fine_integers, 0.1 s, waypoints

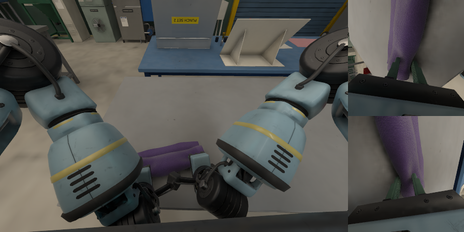R 372 -79 29, 62 8 -78, 77 12 62, 30. L 343 81 27, 62 8 -78, -77 -10 -63, 31. Base. Head -3 48. Camera 204 -4 476, 67 -3 -74, -5 -100 0
37250,-7947,2897,17056,19800,6829,3033,34263,8053,2680,-19293,16896,-5975,3136,0,0,0,-520,8398

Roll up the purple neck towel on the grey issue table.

37258,-7942,2886,17060,19803,6825,3025,34320,8059,2563,-19293,16902,-5962,3001,51,-8,-1,-620,8398
